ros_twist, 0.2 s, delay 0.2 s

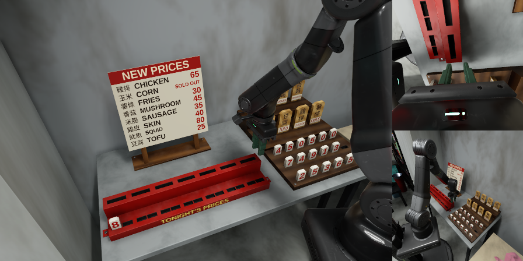R 384 231 77, 0 0 -100, 93 36 0, 28. Base. Camera -294 399 685, 79 5 -61, 3 -100 -5

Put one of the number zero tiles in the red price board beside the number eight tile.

twist: {linear: {x: 0.113, y: -0.208, z: -0.018}, angular: {x: 0.00, y: 0.00, z: 0.00}}
gripper: {position: 0.028}
cmd_vel: {linear: {x: 0.000, y: 0.000}, angular: {z: 0.00}}
